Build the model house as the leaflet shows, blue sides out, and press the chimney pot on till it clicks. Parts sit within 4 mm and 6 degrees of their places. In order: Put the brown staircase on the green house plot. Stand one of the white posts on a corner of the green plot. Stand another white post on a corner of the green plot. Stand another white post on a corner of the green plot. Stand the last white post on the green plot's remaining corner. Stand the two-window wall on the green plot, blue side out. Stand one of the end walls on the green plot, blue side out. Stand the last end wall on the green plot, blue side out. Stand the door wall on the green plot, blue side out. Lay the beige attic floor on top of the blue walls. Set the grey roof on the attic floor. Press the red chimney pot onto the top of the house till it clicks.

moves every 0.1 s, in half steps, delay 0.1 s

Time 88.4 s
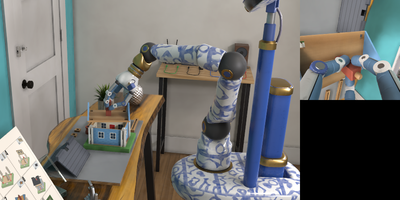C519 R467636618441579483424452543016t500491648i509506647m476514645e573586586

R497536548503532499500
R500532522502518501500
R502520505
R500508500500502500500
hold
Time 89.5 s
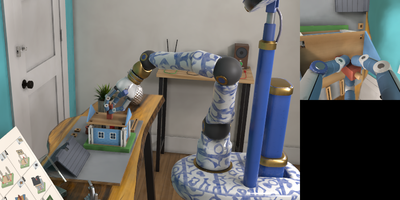C519 R466644627441581497433453558016t500491648i509506647m476514645e569589581

R500510500
R500510500
R500510500
R500508500
R500508500
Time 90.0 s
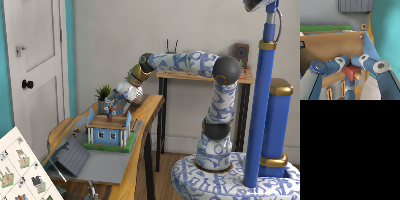C519 R466647627442581496432454557016t500491648i509506647m476514645e568589581

R502508501
hold
R500500500
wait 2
Rt500499499i500499500m505497498
R500498500t500500499m502499500
R500496500t500499500i500501500m499500500
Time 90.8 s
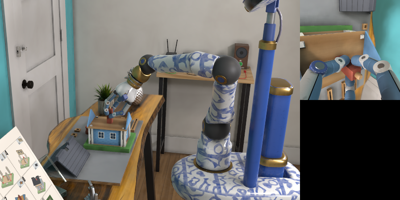C519 R466649627442581496432454557016t500490647i509505647m476514645e568589582

R500492500i501502500m499501500
R500482500t500498500i502502500m499501500
R500468500t500498500i503502500m498502500
R495442496501498496500t500493500i506504500m495504500
R485424488503496493500t500484500i512507500m489507501
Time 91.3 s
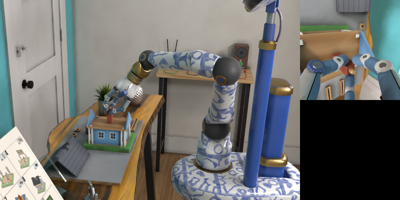C519 R466643627442582496432454557022t500488647i511507647m473515645e568589581

R455444466504490484500t500480499i516509500m485509501
R427478445505482476500t500481499i516509500m484509501
R415508436507474471500m490505500
R415526431506470468500t500495500m496502500e386518525
R417540432502470467500i503501500m501499500e370542517
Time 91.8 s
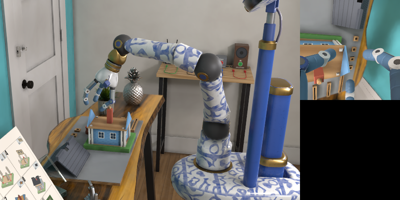C519 R451635615461592494416467543065t500464647i530518647m456526646e553588587

R421554438500468466500m503499500e364560519
R429568445498468467500m504498500
R437578453496472471500m504498500
R453578465495478479500m504497500
R472572479495484485500m504497500
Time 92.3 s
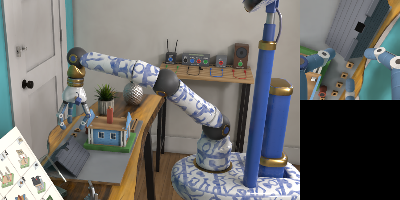C519 R433651599493599489402495517064t500463647i532518647m460524646e518604593

R487554489497490492500m504497500
R495534496m504498500
R500516500m504498500
Rm504498500
Rm504498500
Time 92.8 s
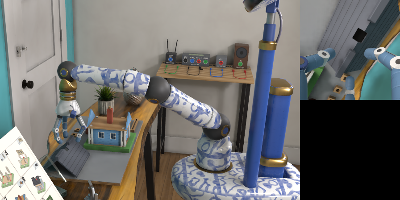C519 R431661597499599487401500511060t500463647i532518647m465520646e511612594

hold
Rt500503500i498499500
R500504500498500499500t500509500i493496500m506497500
R500510500t500512500i490494500m510494500
R502510501t500505500i491495500m510494500
